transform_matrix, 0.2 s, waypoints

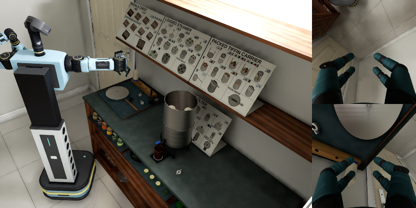R 468 -490 161, 30 -11 -95, 34 94 0, 43, tips 19 -29 130, 19 30 131, -19 29 131, -19 -30 131. L 380 311 333, 29 0 -96, -1 100 0, 43, tips 19 29 131, 19 -30 131, -19 -29 130, -19 29 131. Base. Camera -1409 -748 1317, 78 -2 -62, 1 -100 5
right matrix: -0.892 0.339 0.300 0.468 0.322 0.941 -0.106 -0.490 -0.318 0.002 -0.948 0.161; gripper: 0.043; thumb: 0.019 -0.029 0.130; index: 0.019 0.030 0.131; middle: -0.019 0.029 0.131; ring: -0.019 -0.030 0.131
left matrix: -0.956 -0.005 0.295 0.380 -0.005 1.000 0.001 0.311 -0.295 -0.001 -0.956 0.333; gripper: 0.043; thumb: 0.019 0.029 0.131; index: 0.019 -0.030 0.131; middle: -0.019 -0.029 0.130; ring: -0.019 0.029 0.131
base: 0.000 0.000 0.000

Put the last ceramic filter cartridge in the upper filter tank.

right matrix: -0.811 0.518 0.272 0.491 0.489 0.856 -0.171 -0.537 -0.321 -0.006 -0.947 0.157; middle: -0.019 0.030 0.131
left matrix: -0.956 -0.005 0.294 0.380 -0.005 1.000 0.000 0.312 -0.294 -0.001 -0.956 0.333; index: 0.019 -0.029 0.131; middle: -0.019 -0.029 0.131; ring: -0.019 0.030 0.131
